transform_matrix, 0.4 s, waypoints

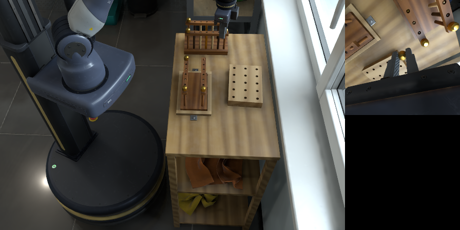R 417 378 145, 0 1 -100, -14 99 0, 16. Base. Camera 749 -577 992, -31 51 -80, 88 47 -4
matrix: -0.991 -0.137 0.004 0.417 -0.137 0.991 0.005 0.378 -0.005 0.004 -1.000 0.145; gripper: 0.016
base: 0.000 0.000 0.000

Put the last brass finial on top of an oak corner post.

matrix: -0.991 -0.136 0.003 0.401 -0.136 0.991 0.001 0.287 -0.003 0.001 -1.000 0.144; gripper: 0.000
